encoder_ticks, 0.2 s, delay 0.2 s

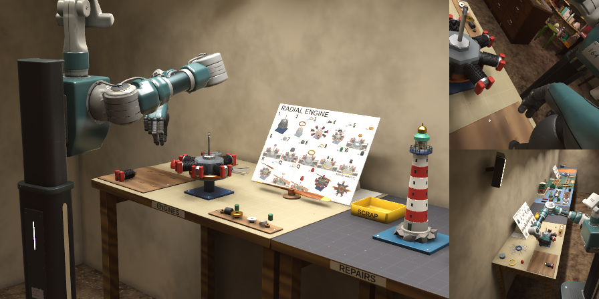R joints 105 20 -108 91 -50 105 50, 427 -43 954, 0 -5 -100, -95 -33 1, 43, tips 15 18 124, 24 76 126, 6 76 125, -10 41 66, -21 39 60. Torso joints 638. Base. Camera -1440 -1361 1433, 85 48 -22, 50 -87 0
3237,2276,819,3082,1480,3239,2612,43,15,18,124,24,76,126,6,76,125,-10,41,66,-21,39,60,638,0,0,2048

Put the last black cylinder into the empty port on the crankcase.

3255,2106,821,3103,1407,3262,2396,43,15,17,124,24,75,125,6,76,125,-10,41,67,-22,39,60,639,0,0,2048
